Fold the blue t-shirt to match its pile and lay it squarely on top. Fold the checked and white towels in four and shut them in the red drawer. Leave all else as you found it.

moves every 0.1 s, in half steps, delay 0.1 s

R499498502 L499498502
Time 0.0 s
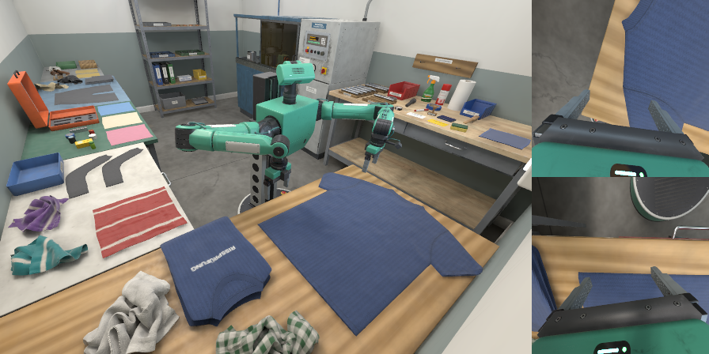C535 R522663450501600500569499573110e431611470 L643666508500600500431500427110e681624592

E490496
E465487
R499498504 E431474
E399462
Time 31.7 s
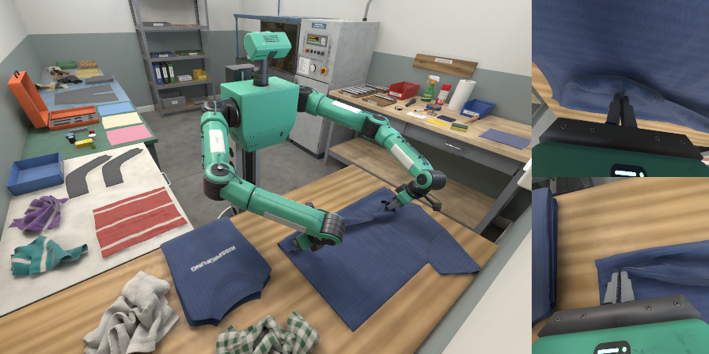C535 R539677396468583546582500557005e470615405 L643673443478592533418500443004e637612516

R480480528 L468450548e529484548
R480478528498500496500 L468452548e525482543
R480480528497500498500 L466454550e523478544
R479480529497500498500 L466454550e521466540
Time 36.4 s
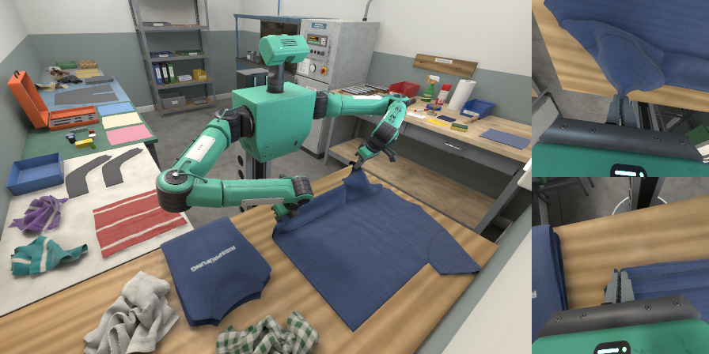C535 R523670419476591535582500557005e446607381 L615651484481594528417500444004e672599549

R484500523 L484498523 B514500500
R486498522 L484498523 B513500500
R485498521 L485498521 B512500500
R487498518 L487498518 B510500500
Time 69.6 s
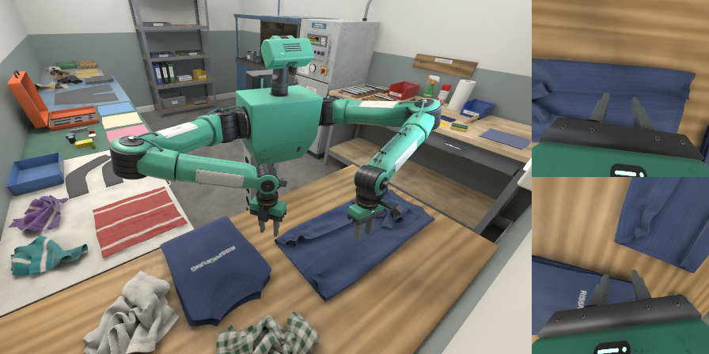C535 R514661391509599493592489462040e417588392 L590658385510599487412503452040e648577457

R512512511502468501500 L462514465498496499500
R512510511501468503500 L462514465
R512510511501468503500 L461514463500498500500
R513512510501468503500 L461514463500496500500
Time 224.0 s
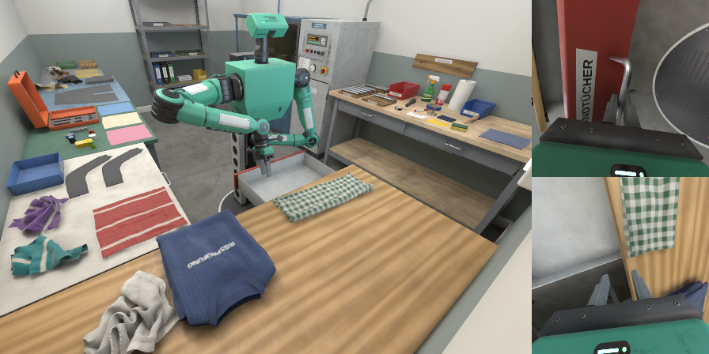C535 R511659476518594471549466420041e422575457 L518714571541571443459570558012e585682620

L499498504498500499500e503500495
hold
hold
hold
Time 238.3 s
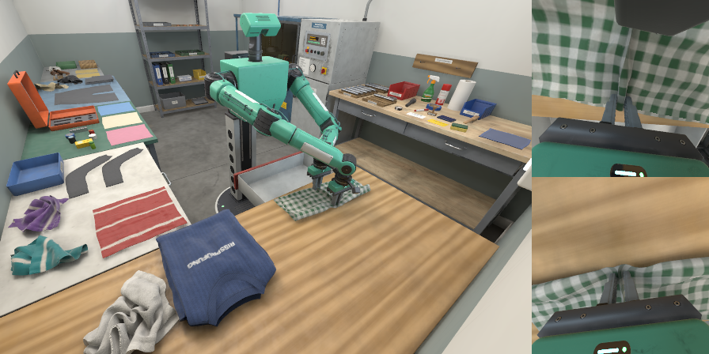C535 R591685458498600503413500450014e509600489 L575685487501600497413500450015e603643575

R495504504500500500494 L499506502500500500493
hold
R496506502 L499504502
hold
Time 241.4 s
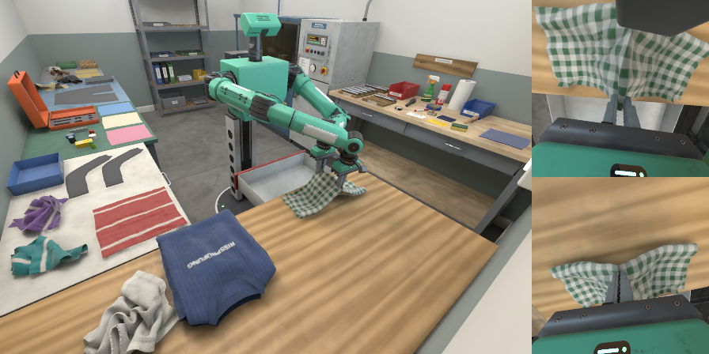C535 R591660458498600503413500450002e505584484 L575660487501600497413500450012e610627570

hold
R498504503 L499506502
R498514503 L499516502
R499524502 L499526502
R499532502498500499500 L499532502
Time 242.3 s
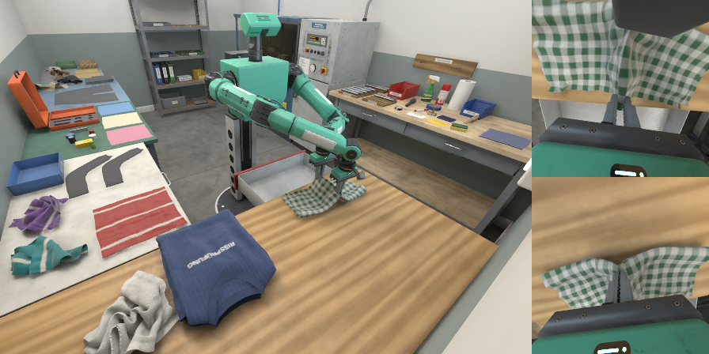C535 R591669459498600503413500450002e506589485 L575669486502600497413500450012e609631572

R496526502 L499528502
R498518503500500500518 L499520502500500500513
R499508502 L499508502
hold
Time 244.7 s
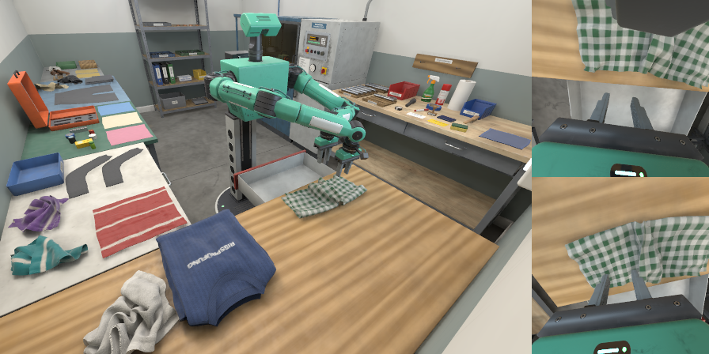C535 R599657481498600503413500450040e509580488 L583657509502600497413500450040e627621587

R502494521 L504494522e517478514
hold
hold
hold
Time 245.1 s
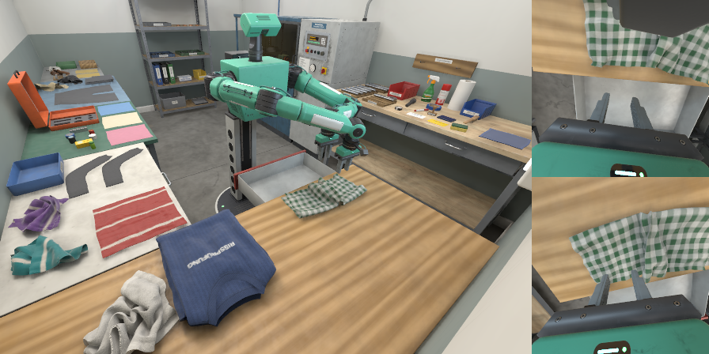C535 R600656484498600503413500450040e510579489 L584656513502600497413500450040e631618591

hold
hold
B503502500
B512506500
B525512500
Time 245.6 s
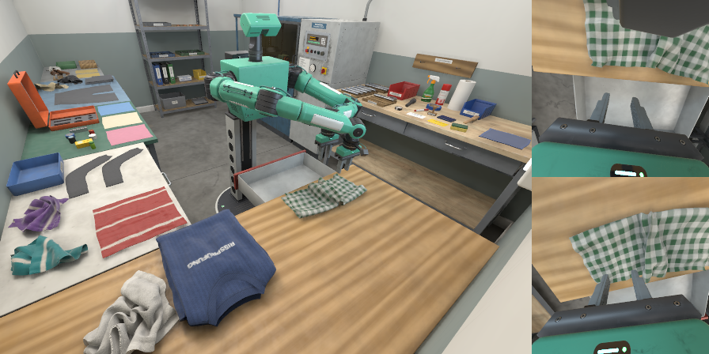C535 R600656484498600503413500450040e511579489 L585656512502600497413501450040e631618591

R504502498500500500500 B536517501
B541519501
B541519501
B536517501
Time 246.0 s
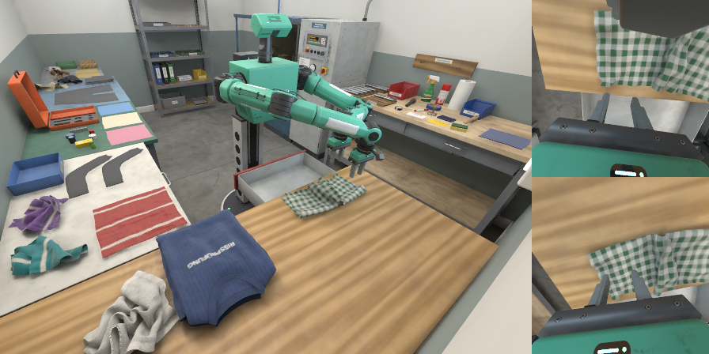C535 R616657476498600503414500450040e524580482 L600657504502600497413500450040e643618584

B526513501
R491494506 B513506500
hold
hold
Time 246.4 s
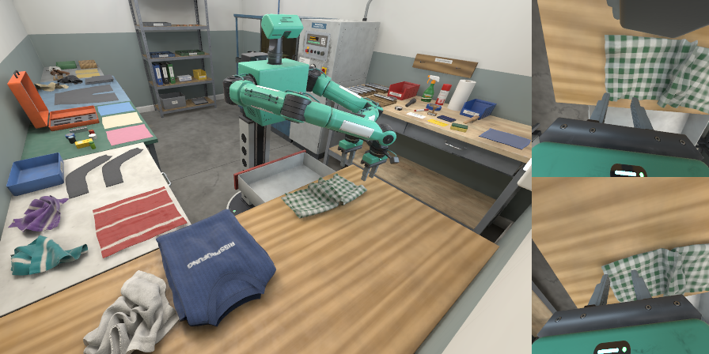C535 R625657471498600503414500450040e534579475 L609657499502600497414500450040e654618578

hold
hold
hold
hold
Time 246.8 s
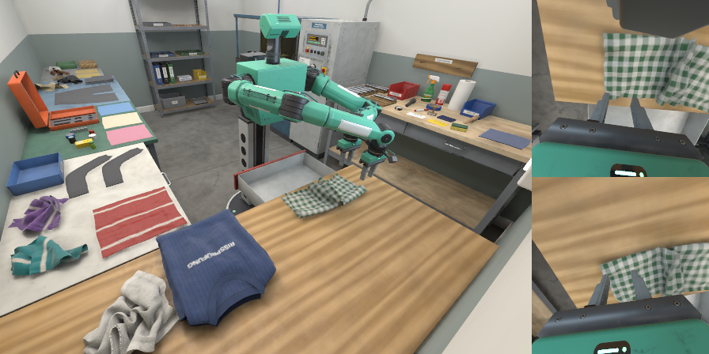C535 R624657471498600503414500450040e534579476 L608656499502600497413501450040e654618578

hold
hold
hold
hold
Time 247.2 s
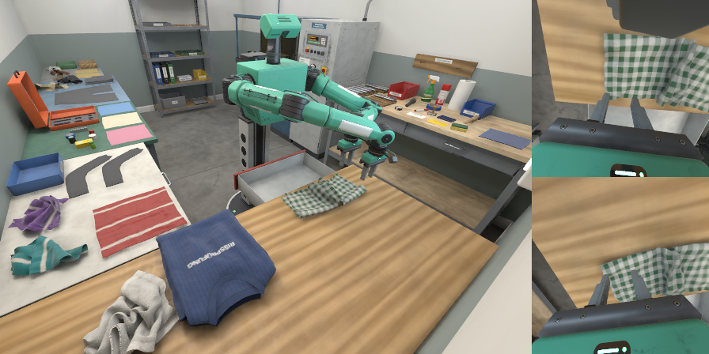C535 R624656471498600503414500450040e534579476 L608656500502600497413501450040e654618578

R501508508499498502500 L500508507499498502500
R506518519499496502500 L501518516499496502500
R512532531498494503500 L507532525498494503500
R517540534497494505500 L508540530497492505500
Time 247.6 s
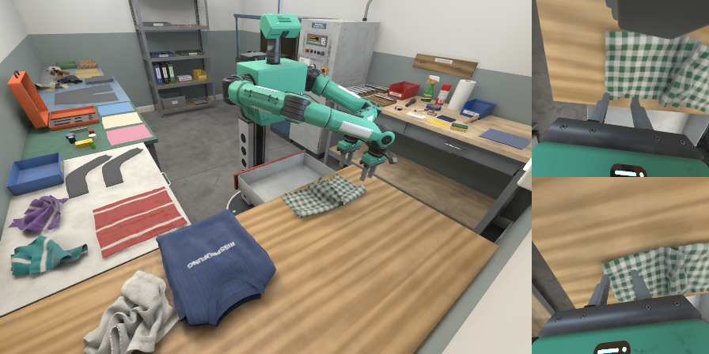C535 R625659474497600502415499448040e536580477 L608659501501600497414499448040e655619580

R518546540497492505500 L508548533495492507500
R518544540497492505500 L508544533497492505500
R514536532498494503500 L506536526497494505500
R508526523499496502500 L503526520498496503500
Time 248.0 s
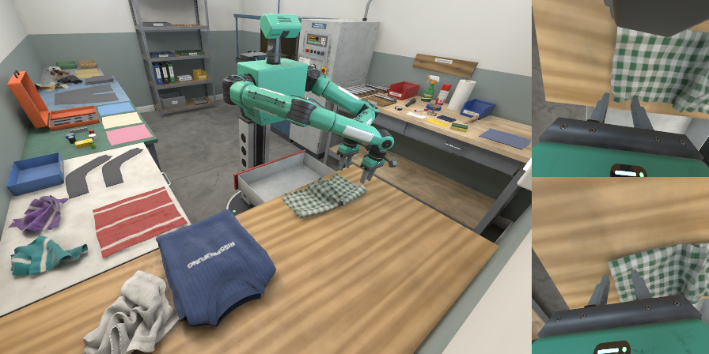C535 R630669482493600500418494444040e543587484 L611669508498600494418495444040e657624590

R502512511499498502500 L500514510
L498502503500498500500
hold
R496498499
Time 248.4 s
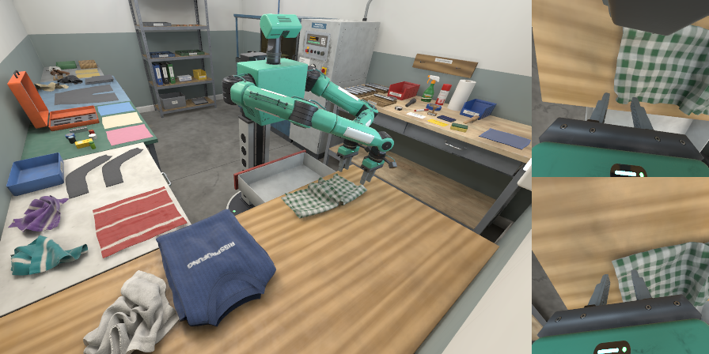C535 R631671484492600499418493443040e545590487 L611671510496600493419493442040e657626594

hold
hold
hold
R496498499 L498498499
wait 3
R496508502 L494510501500500500503
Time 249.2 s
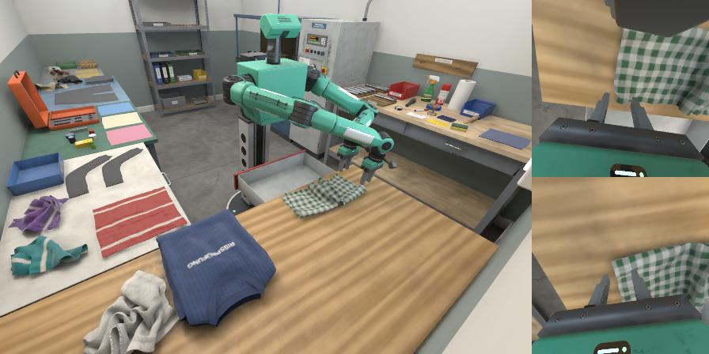C535 R631672483492600499418493443040e545590487 L612671509496600493419493442040e657626594

R496522502498498499503 L494524501500500500508
R498538503 L494540501
R498548503 L493548500500502500500
R498544503 L493544500
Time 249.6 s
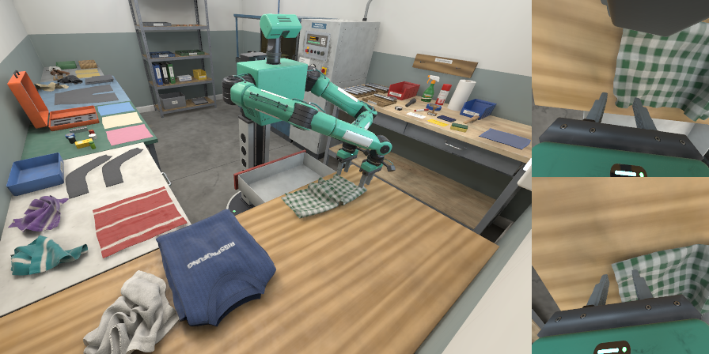C535 R631678484492600498419493442043e546592488 L611678509496600493419493442048e656628594

R496530502 L494532501
R496514502
L497504500500500500503
L497498500
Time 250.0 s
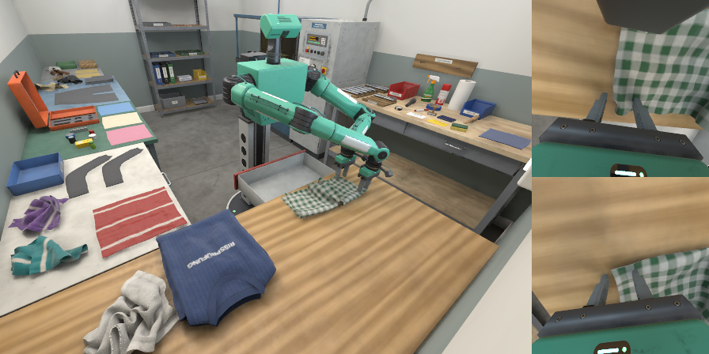C535 R631683484492600498419493442043e547597490 L610683509496600493418493443049e655631595

hold
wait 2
R497498500 L497500500
R497500500 L497502500
R496504502 L497504500
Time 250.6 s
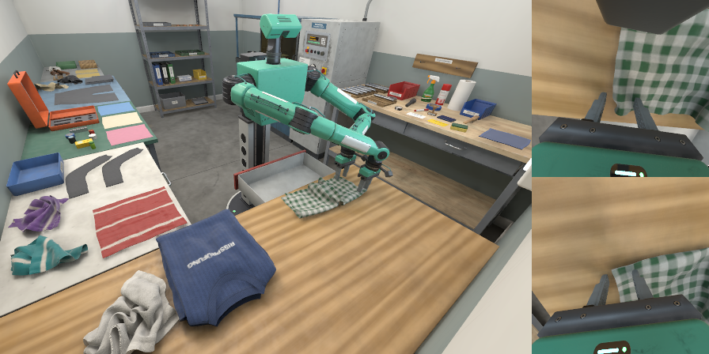C535 R631684484492600498419493442043e547597490 L610684509496600493418493443051e655631595

R496504502 L497504500
R497504500 L497504500
R497504500 L497506500
R494504501 L497506500
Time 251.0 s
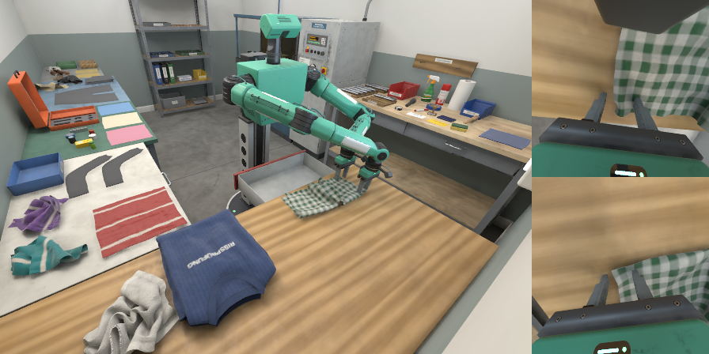C535 R631685484492600498419493442043e547598490 L610685509496600493418493443051e655632595

R494504501 L498506499
hold
hold
hold
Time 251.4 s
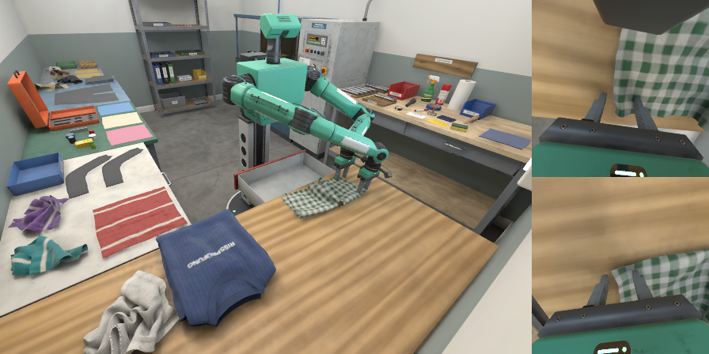C535 R631685484493600498419493442043e547598490 L610685509496600494418493443050e654632595

hold
R494504501500500500495 L496504499500500500492
R493504500 L494504498
R491504496500500503493 L489502495497500500492
R489504495500500503500 L487502494
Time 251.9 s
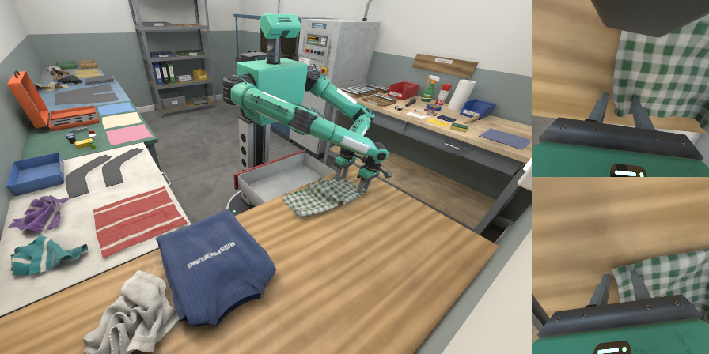C535 R631685484494600498419494442039e546598489 L611685509497600495418495442043e654632594

R486504492499500502493 L487502494498500503492
R484504491499500502500 L487504494
R486502492499500502492 L487504494499500502491
R487502494 L486502492
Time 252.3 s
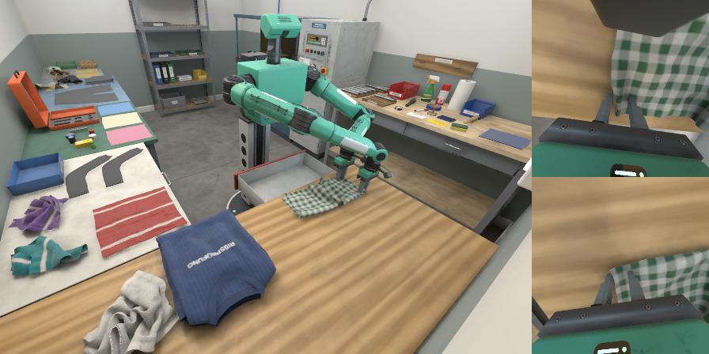C535 R630685483494600499419494442027e546598488 L610685509497600494419494442030e654632593

R489504495499500502493 L487502494499500502492
R489504495 L489502495
R491504496500500500495 L492504497499500502494
R491504496 L492504497
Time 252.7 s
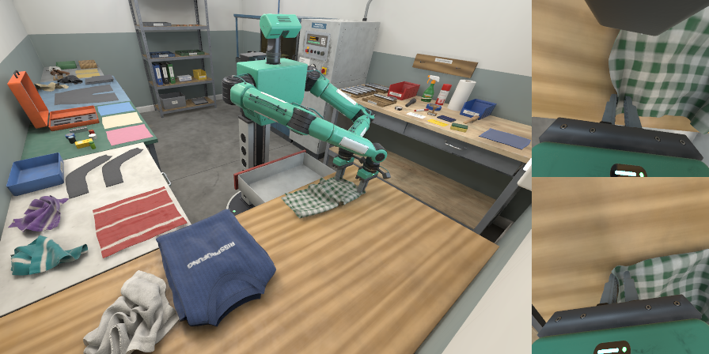C535 R628685482493600498419493442013e545597487 L607685507496600494418493443014e653633592

R489504495502500501495 L492504497
R489506495502500501495 L491504496
R491508496 L493504495
R492508497
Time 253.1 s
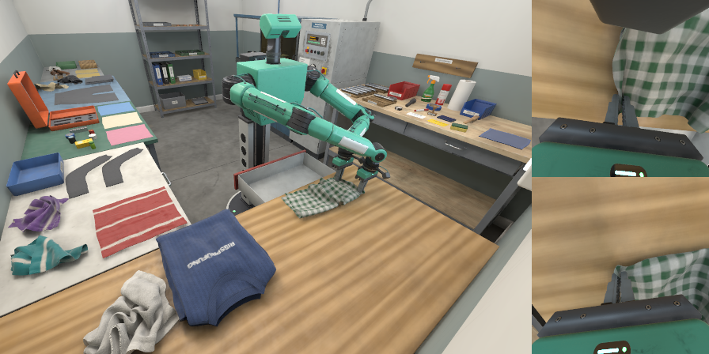C535 R627684482493600499419494442005e544597486 L607685507496600493418493443008e653633591

R495506497
L497506500
hold
hold
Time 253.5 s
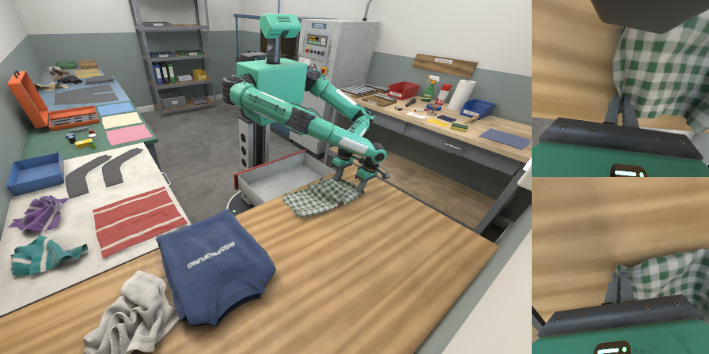C535 R627684481493600499419493442003e544597486 L606685506496600493418493443008e652633591

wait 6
L498500499
hold
L498500499500500500495
hold
hold
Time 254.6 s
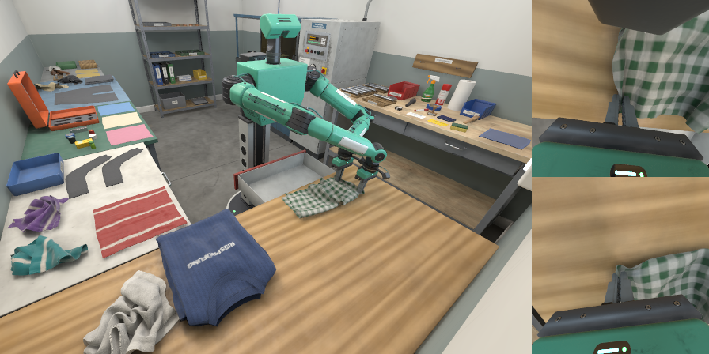C535 R627684481492600499419493442003e544597486 L606685506496600493418493443003e652633591

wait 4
L497498500500500500510
L497498500500500500504
L498500499500500500495
hold
